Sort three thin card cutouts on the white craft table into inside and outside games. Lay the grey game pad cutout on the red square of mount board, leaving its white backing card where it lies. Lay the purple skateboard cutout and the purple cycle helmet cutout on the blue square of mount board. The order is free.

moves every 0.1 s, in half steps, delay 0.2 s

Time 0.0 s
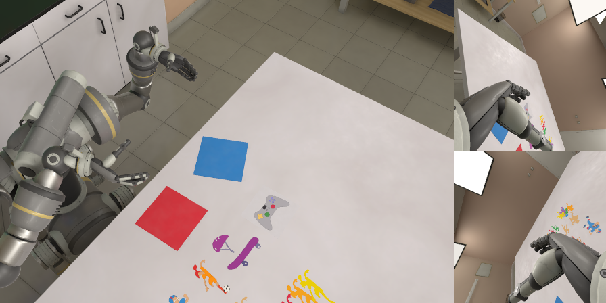C555 R443744411586488550551538423080t513490603i518589604m503590605r489590602l476588586e359781351 L465774521531487406412458477081t513510603i518411604m503411605r489410602l476412586e415849556

hold
Lt506497501i500497499m500499500
Lt531478501i501492497m500492499r500497499
Lt549452489i503479488m500481496r499490496l498496498
Lt543430472i504473481m500470487r497477487l495492494
Lt510425460i504477481m500471483r496474483l492487488
Lt489446469i502486486m500484489r497483488l492488488
Lt483471483i501497497m500492493r499492493l495494493
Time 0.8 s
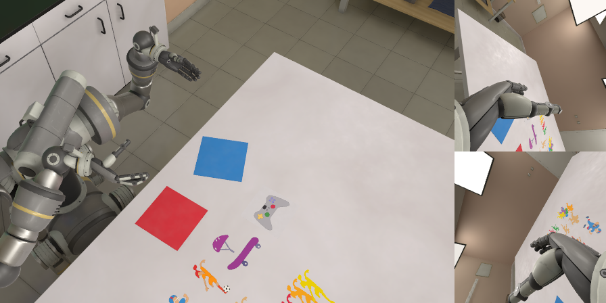C555 R443744411586488550551538423080t513490603i518589604m503590605r489590602l476588586e359781351 L465774521531487406412458477064t562469595i520392594m503392601r488399598l475410584e415849556

Li501499498m500498498r499497497
Lt494501504i501507507m500523514r500508507l499501501
Lt492509511i502515512m501570512r502545517l502521510
Lt486515514i502521514m501589478r506581497l509555503
Lt480516510m501566453r506575461l513565476
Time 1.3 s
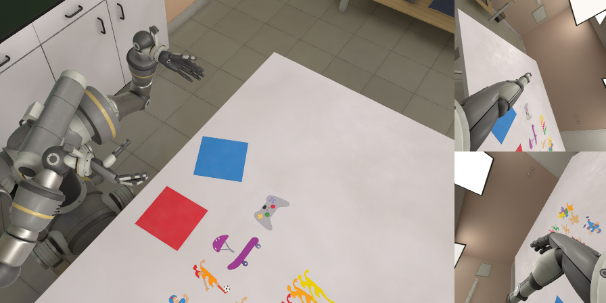C555 R443744411586488550551538423080t513490603i518589604m503590605r489590602l476588586e359781351 L465774521531487406412458477022t550416565i523384586m503378592r485382586l468402577e415849556

Lt484510505i501508504r508542449l510544461
Lt491506502i500502500r503508467l506514465
Li500501500m500500494r499500488
Lt500502500i500499499m500499495r499500496l501499494
R498494502 L498496502
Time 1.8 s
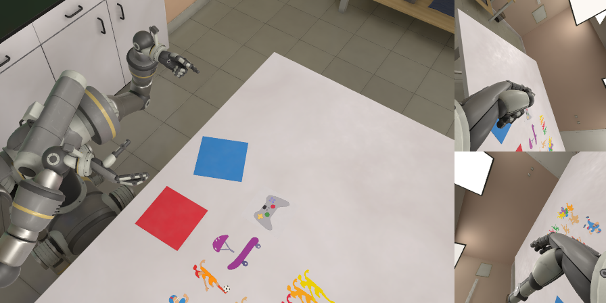C555 R443744411586488550551538423080t513490603i518589604m503590605r489590602l476588586e359781351 L465774521531487406412458477000t528433579i524408603m504467558r492469553l481469552e415849556

R495480505498500498500e497492509 L497486505498500498500e486486511
R491466508e491482518 L495472505e475472519
R490452510e482472524 L493458507e476460523
R493446507500500498500e477464529 L493450505500500498500e483450527
R499442504e477460529 L498444502e489442530
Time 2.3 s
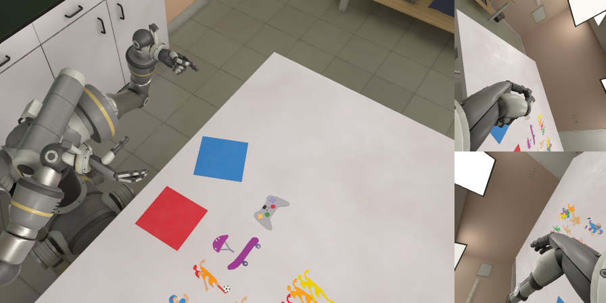C555 R442740412585488550551537422080t513490603i518589604m503590605r489590602l476588586e358778352 L465771521531486406412458477000t528435579i524411604m504466553r492469550l482469546e412846558

R500448500500500500500e477460529 L500446500e495444527
R500452500e474462527 L500452500e496450523
R500458498e474464525 L500458500e493456519
R502460498e476464525 L500458500e497456517
R502460498e476464525 L502458500e499456516
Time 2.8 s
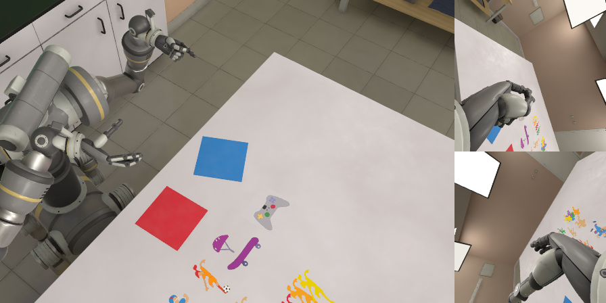C555 R441725414585487551552536422080t513490603i518589604m503590605r489590602l476588586e352768360 L464757523531485406412459478000t528435579i524411604m504466553r492469550l482469546e410831565

R502458500e478462524 L502458498e499454514
R502460498e478462524 L502458498e499456514
R504464497e480464524 L502460498e498456513
R503464495e482464524 L502460498e500456510
R503462495500500502500e486464523 L504458497e504454509
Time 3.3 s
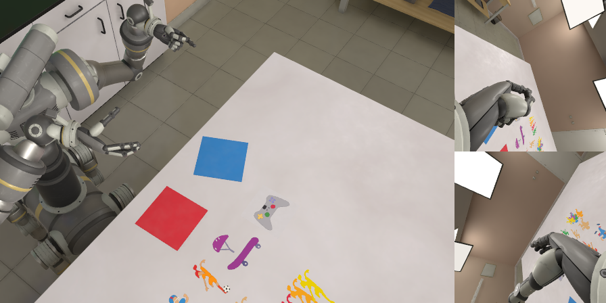C555 R441714414585487551552536422080t513490603i518589604m503590605r489590602l476588586e346758367 L464746522531485406412459478000t528435579i524411604m504466553r492469550l482469546e409819569

R505464495e487464521 L504460497500500502500e507456507
R505468495502500502500e489468520 L503464495e507458503
R505474493e489472518 L503470495502500502500e502464500
R505480495e491478516 L503478495e497472494
R505494495500500502500e496492511 L504490497e501488492
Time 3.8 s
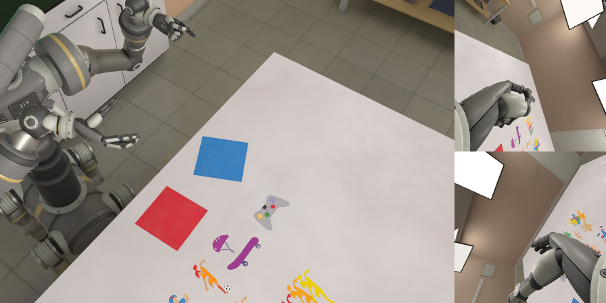C555 R442704412585488551551537422080t513490603i518589604m503590605r489590602l476588586e342748372 L465735522531486406412458478000t528435579i524411604m504466553r492469550l482469546e410808571

Le505498491
hold
R500496500
hold
L498498500
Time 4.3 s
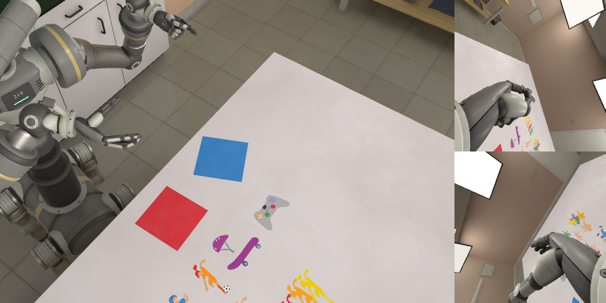C555 R444703411585488551551538423080t513490603i518589604m503590605r489590602l476588586e341746374 L466733521531487406412458477000t528435579i524411604m504466553r492469550l482469546e410805570

L506506487505502493500
L513514469513508479500
L522524449520516466500
L529536434526520455500
L535548421531524448500
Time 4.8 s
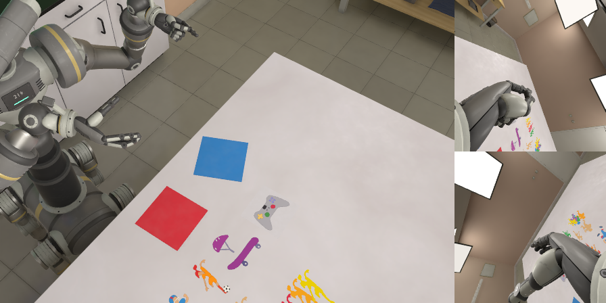C555 R443702411585488551551538423080t513490603i518589604m503590605r489590602l476588586e341746374 L466734518528489404409465478000t528435579i524411604m504466553r492469550l482469546e410806569

L536556414533524443500
L535562413533524443500
L535566411533524443500
L535570411533524443500
L535574411533524443500
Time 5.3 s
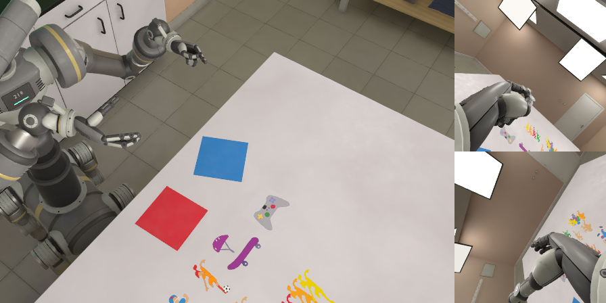C555 R443702411585488551551538423080t513490603i518589604m503590605r489590602l476588586e341746374 L474748497506509401401514496000t528435579i524411604m504466553r492469550l482469546e408812563

L533576411533524443500
L533578411533524445500
L533580413533524445500
L531582413533522445500
L529582414533522443500
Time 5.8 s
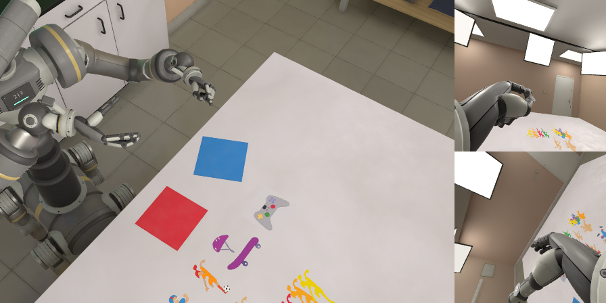C555 R443702411586488550551538423080t513490603i518589604m503590605r489590602l476588586e341746374 L483768473495537407423557527000t528435579i524411604m504466553r492469550l482469546e416811557

L529582414533524443500
L530582416533524445500
L528584416533524445500
L526584416533524443500
L526582418532524441500
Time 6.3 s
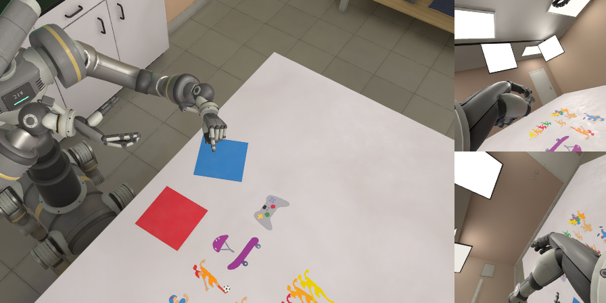C555 R443702411586488550551538423080t513490603i518589604m503590605r489590602l476588586e341746374 L492791450502564423466573560000t528435579i524411604m504466553r492469550l482469546e427810541

L525582421534524441500
L525580422535524443500
L523576425533524443500
L522572429533524443500
L519568434531524446500
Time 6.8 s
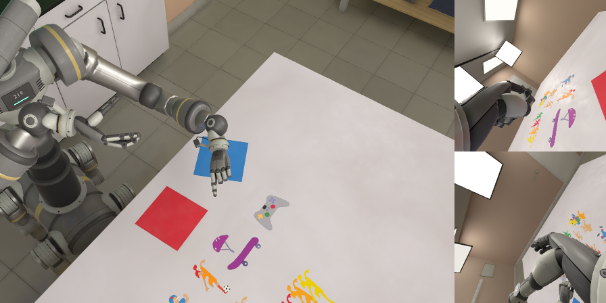C555 R443702411586488550551538423080t513490603i518589604m503590605r489590602l476588586e341746374 L499814429524578442517555582000t528435579i524411604m504466553r492469550l482469546e436807521

L519562438528522452500
L517552448519514468500
L515540459507504484500
L510526474
hold
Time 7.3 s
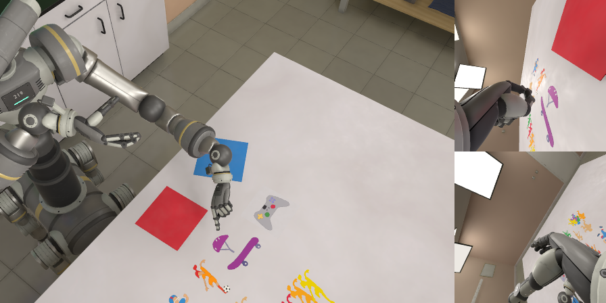C555 R443702411585488551551538423080t513490603i518589604m503590605r489590602l476588586e341746375 L505831412548575455550519584000t528435579i524411604m504466553r492469550l482469546e439801501

hold
hold
hold
hold
L494518503500498500500
L489536504500496500500
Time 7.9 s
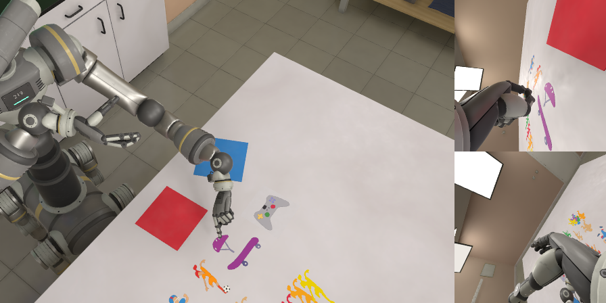C555 R443702411585488551551538423080t513490603i518589604m503590605r489590602l476588586e341746374 L506834409549574455551518585000t528435579i524411604m504466553r492469550l482469546e439799496

L488542502500496500500
L494534501500496500500
L498520500
hold
hold
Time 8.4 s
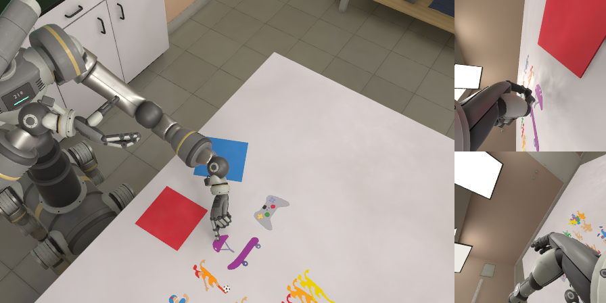C555 R443702411585488551551538423080t513490603i518589604m503590605r489590602l476588586e341746374 L505842410551575457548517586000t528435579i524411604m504466553r492469550l482469546e436803497

hold
L500504500
L500508500
L500510500
L500510500
L500510500
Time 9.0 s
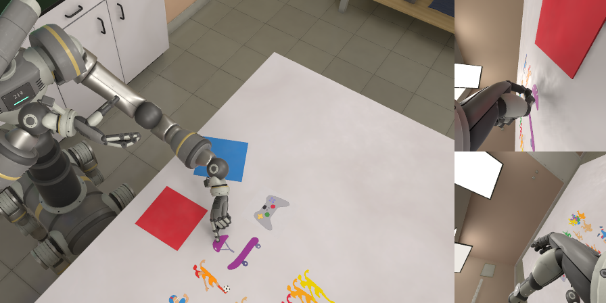C555 R443702411585488551551538423080t513490603i518589604m503590605r489590602l476588586e341746374 L505844410551575457548518586000t528435579i524411604m504466553r492469550l482469546e436803496

L500510500
L500510500
L500512500i501497498
L500514500i502496497
L500516500i503496497
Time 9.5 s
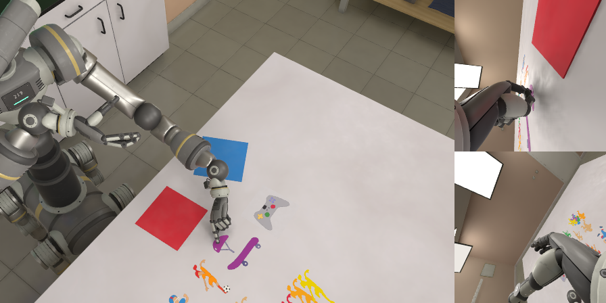C555 R443702411585488551551538423080t513490603i518589604m503590605r489590602l476588586e341746374 L505846410551574456548518586000t528435579i523410604m504466553r492469550l482469546e436803495

L500500498i503498497
Li504498497
Li504498496
Li503500497
Li502502499
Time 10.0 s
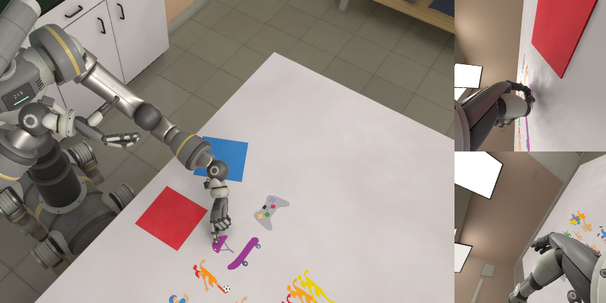C555 R443702411585488551551538423080t513490603i518589604m503590605r489590602l476588586e341746374 L505846410550575456548518586000t528435579i523406601m504466553r492469550l482469546e436803495

Li501499499
Li501497499
L501500504i500502502
L502500520i499503503
L505500540500498502500i498503504
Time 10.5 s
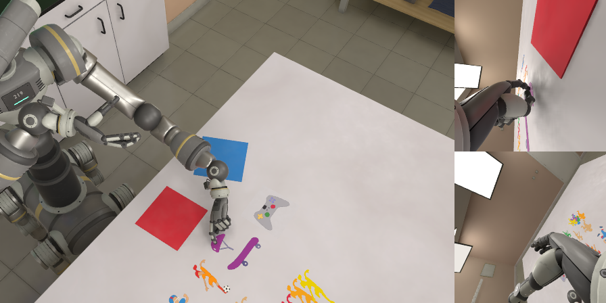C555 R443702411585488551551538423080t513490603i518589604m503590605r489590602l476588586e341746374 L504846410551575457548518586000t528435579i526404598m504466553r492469550l482469546e436803495

L505502562503496504500
L503502573503494504500i499503502
L498502582503490506500i499504502
L493502587504486509500
L487502588503480516500i501504501
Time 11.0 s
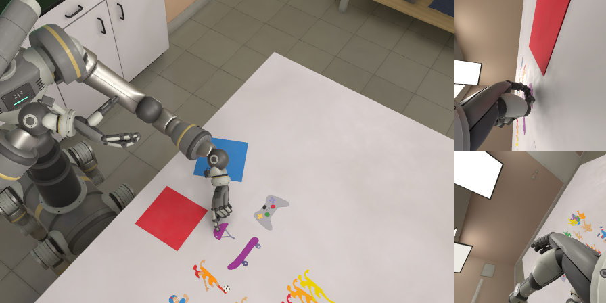C555 R443702411585488551551538423080t513490603i518589604m503590605r489590602l476588586e341746374 L505846423550576459544518588000t528435579i524406602m504466553r492469550l482469546e435807506

L480504585504474522500
L474504580505468526500
L469504575505464528500
L467504565501462530500
L465506555499462531500i502502500
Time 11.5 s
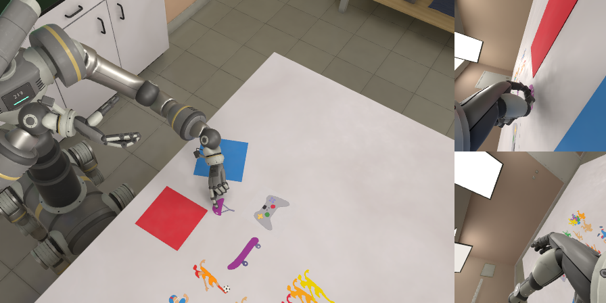C555 R443702411585488551551538423080t513490603i518589604m503590605r489590602l476588586e341746374 L500847446544586473520520596000t528435579i523408602m504466553r492469550l482469546e431811529

L459506546497464531500
L456506538496464533500i501501500
L450506529494464534500
L443504522491466532500
L434504516489468532500i500501501
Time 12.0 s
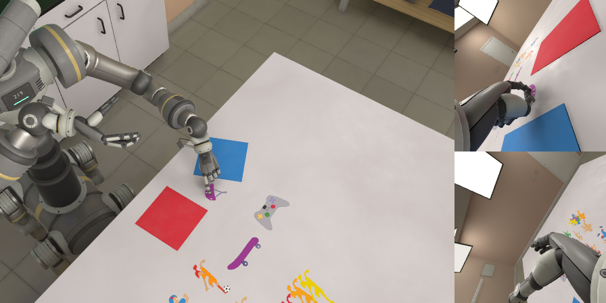C555 R443702411585488551551538423080t513490603i518589604m503590605r489590602l476588586e341746374 L489848459525595482481523595000t528435579i525408602m504466553r492469550l482469546e423813544

L429504511488468533500
L422504508485470531500
L417504511483472529500
L414504521483476527500e412526522
L418504531484480525500e409518526
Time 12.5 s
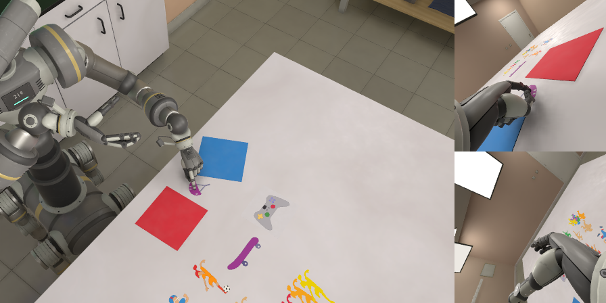C555 R443702411585488551551538423080t513490603i518589604m503590605r489590602l476588586e341746374 L470849463503597475448523582000t528435579i525408602m504466553r492469550l482469546e408820551

L424504540487486519500
L429504547490490514500
L439502547494496509500
L451502543495500507500
L464502535i499502501
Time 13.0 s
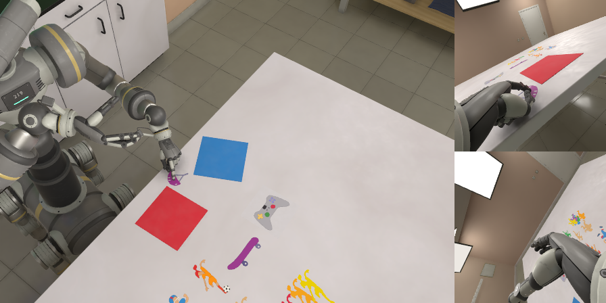C555 R443702411585488551551538423080t513490603i518589604m503590605r489590602l476588586e341746374 L449849472490592463432521571000t528435579i525408602m504466553r492469550l482469546e385823559

L474500525
L486500513
hold
L500502500i499501500
hold
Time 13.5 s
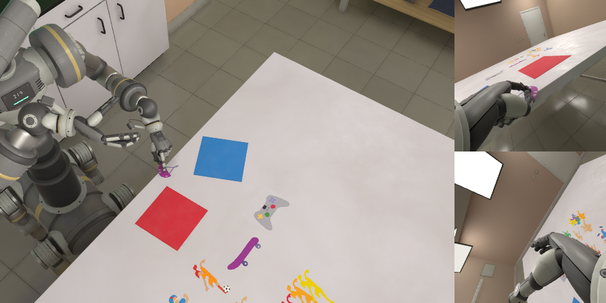C555 R443702411585488551551538423080t513490603i518589604m503590605r489590602l476588586e341746374 L441849479488591461432521570000t528435579i524408602m504466553r492469550l482469546e376818568

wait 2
L500496500i499501500
L500490500
L500478502
L498464502497498496500i501499500
L492452503492498489500
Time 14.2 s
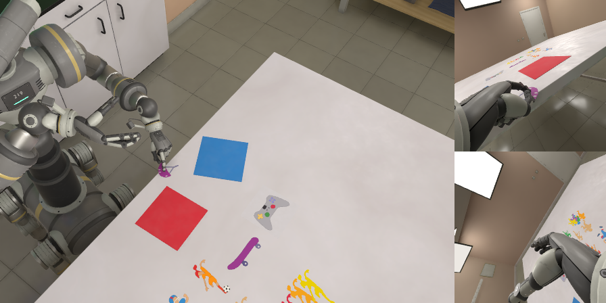C555 R443702411585488551551538423080t513490603i518589604m503590605r489590602l476588586e341746374 L441848479488592461432521571000t528435579i523409602m504466553r492469550l482469546e376818568

L489448506487496482500i501499500
L489456506489498486500e465496506
L491468506494500491500e478496504
L496484503497500496500e491496504
hold
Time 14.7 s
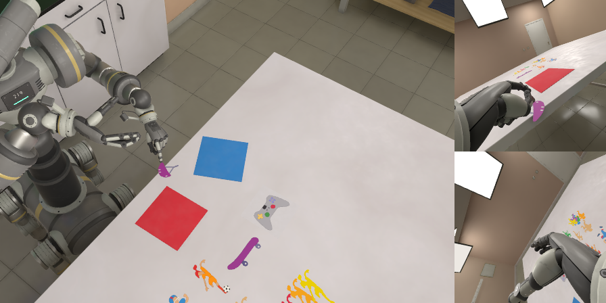C555 R443702411585488551551538423080t513490603i518589604m503590605r489590602l476588586e341746374 L439836480498589455434533567000t528435579i524408602m504466553r492469550l482469546e371816570

hold
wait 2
Lt500505507i498500501m500500501
Lt497522519i494501501m500500503r500499501
Lt492554527i492503502m501499506r500499503l500500501
Lt489563519i493503502l501500501
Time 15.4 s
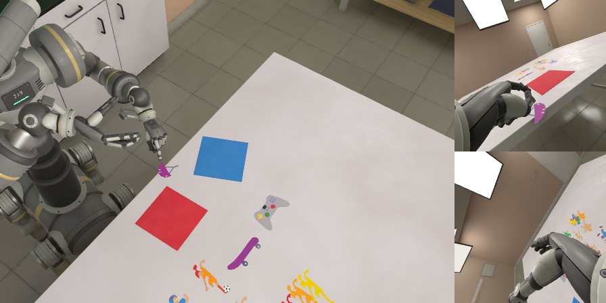C555 R443702411585488551551538423080t513490603i518589604m503590605r489590602l476588586e341746375 L439835480499589454434534567000t528437583i523407602m504466554r492469550l482469546e370816570

Lt489551507i494503501m501498506r500499504l500499503
Lt491532496m500498504r500499503l501499503
hold
hold
L491498508490500490500t499497500i499502500r500499501l500500501
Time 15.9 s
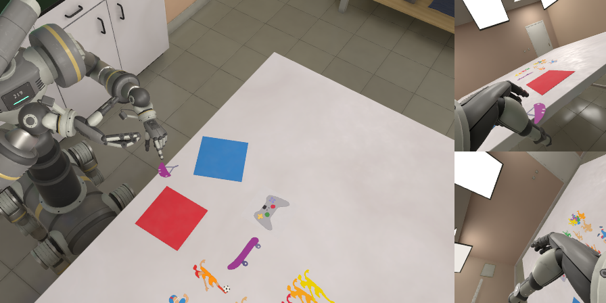C555 R443702411585488551551538423080t513490603i518589604m503590605r489590602l476588586e340746375 L439835480499589454434534567055t514506605i513411604m505464562r492467554l482468549e370816570

L483496517482500481500t500491501i500505501
L483498519482498479500t500488501i500508501
L491502516484498480500t500488500i500509501
L494506511487500482500t500489500i500510500
L494506511487500484500t500489500i500510500
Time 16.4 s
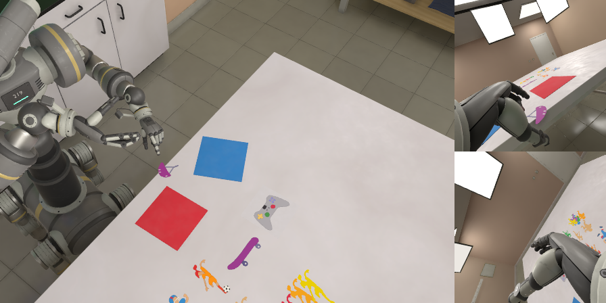C555 R443702411585488551551538423080t513490603i518589604m503590605r489590602l476588586e340746375 L437834483510583445439549562046t513500605i513418605m505464562r492466556l482468550e363811574

L492508514487498486500t500489500i500511500e498472525
L495512515487498484500t500488500i500511500e456510483
L496516513484498478500t500491500i500511500e407554425
L498516511479500473500t500492500i500511500e395572387
L497520509477500472500t500498499i500505499e416566379
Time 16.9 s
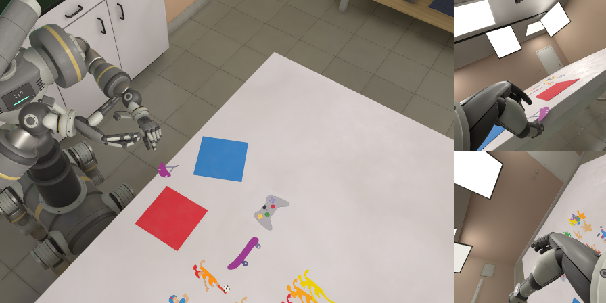C555 R443702411585488551551538423080t513490603i518589604m503590605r489590602l476588586e341746374 L436837486522573436447564555021t513483605i513435605m505464562r492466556l482468550e359805580

L501526506474500468500t500502500i499500500e448554387
L504536501466498459500t500499500i500501500e482550400
L509538492463498452500t500497500i500503500e514546420
L513534483466496457500t500496500i500504500e539538446
L518524476476498468500t501488497i502512497m500500499r500500499e548528471
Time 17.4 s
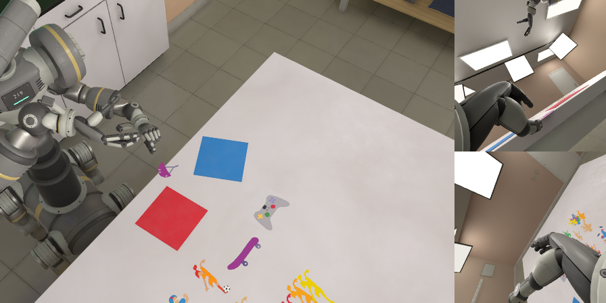C555 R443702411585488551551538423080t513490603i518589604m503590605r489590602l476588586e341746375 L436843487542544420470589534014t513479604i513441605m505464562r492466556l482468550e341821551

L521514470489498484500t500501500i500499500m500500501r500501500e543518488
L522504466t500501500i500499500m500500501r500501500e531512492
L519500468t501489496i501511496m500500499r500500499l500499499
L514500475t499502501i499498501m500500499r500499500l500499500
L513500479t500500501i500499501
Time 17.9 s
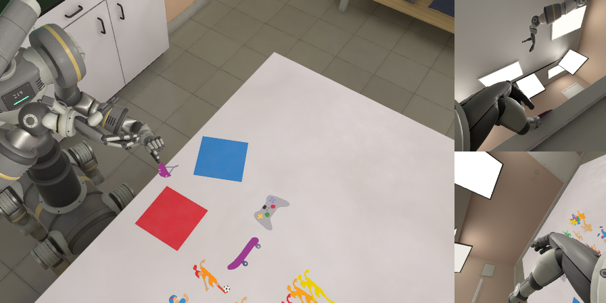C555 R443702411585488551551538423080t513490603i518589604m503590605r489590602l476588586e340746375 L442846480550523416488597520008t513475604i513445605m505464563r492467555l482468550e351828542

L509500484t499508502i499493502m500500501r500500501
L505500491t500504501
hold
hold
Lt500498500i500499501
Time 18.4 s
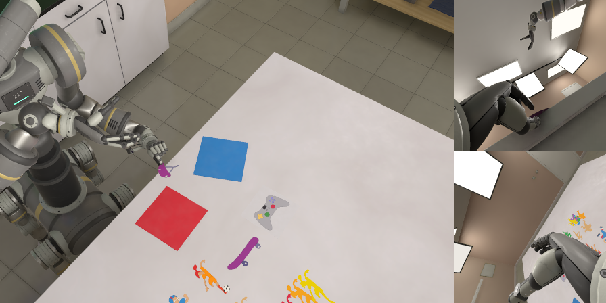C555 R443702411585488551551538423080t513490603i518589604m503590605r489590602l476588586e341746375 L444846476550523416488597520008t513476604i513446605m505464563r492466556l482467550e354830540

Lt500495500i500502501
Lt500494500i500504500
Lt500495500i500506500
Lt500495500i501506500
Lt500495500i501505500
Lt500495500i501506500
Lt500495500i501506500
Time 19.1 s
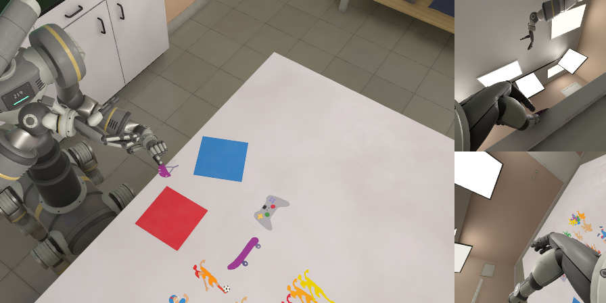C555 R443702411585488551551538423080t513490603i518589604m503590605r489590602l476588586e340746375 L444846476550523416488597520000t513470605i513451606m505463563r492466556l482467550e354830540

Lt500495500i501506499
Lt500493499i501507498
Li500506498
Lt500492497i500508497m500500499r500500499l501500499
Li501509497m500500497r500500497l501500498
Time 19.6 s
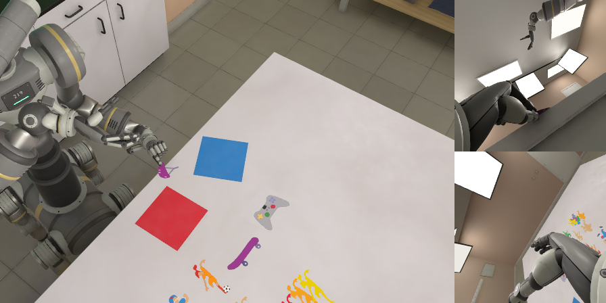C555 R443702411585488551551538423080t513490603i518589604m503590605r489590602l476588586e340746375 L444846476550523416488597520000t513466606i514454606m505463563r492466556l482467550e354830540

hold
L500482500m500500497l500500498
L500458500m500500498r500500498l500500498
L506432501502500502500m500500498e495490531
L516414501507500503500r500499498e504486548
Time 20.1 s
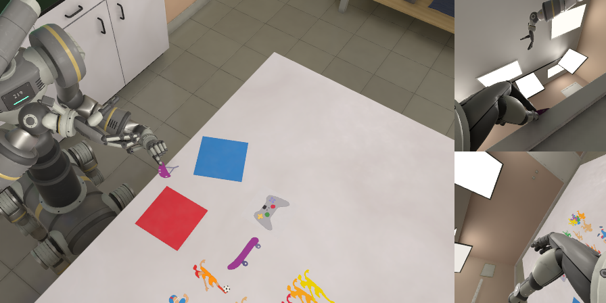C555 R443702411585488551551538423080t513490603i518589604m503590605r489590602l476588586e341746375 L444845476550523416488597520000t512465605i514454606m505463560r492466553l482467548e353830540

L541416503516498509500e536482567
L568432504527496516500
L584458505532496521500
L590480506532496521500
L586494505530494519500
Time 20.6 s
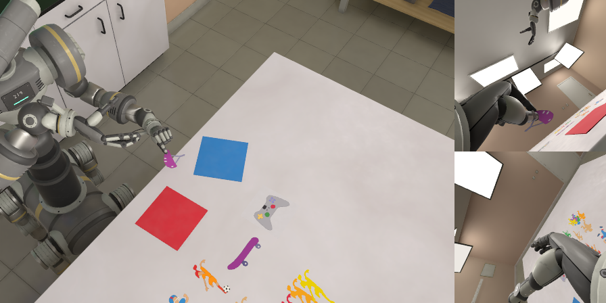C555 R443702411585488551551538423080t513490603i518589604m503590605r489590602l476588586e341746375 L452826476548537421481593531000t512466605i514455606m505463558r492465551l482467546e361825555

L580496504525494516500
L572498506521496515500
L568502504519496513500
L560512504514496508500
L551522503507498503500
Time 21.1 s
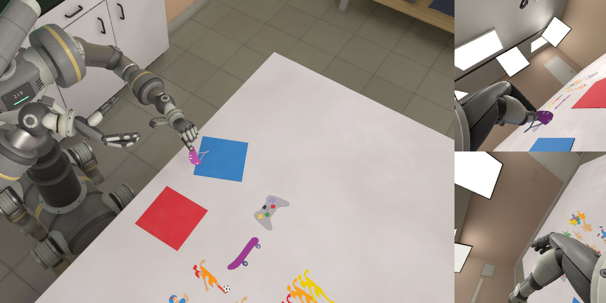C555 R443702411585488551551538423080t513490603i518589604m503590605r489590602l476588586e341746374 L474824478543562435465578552000t512466605i514455606m505463558r492465551l482467546e395808575

L533534502502498502500
L516542501
L502544502
L498540500
L495532505
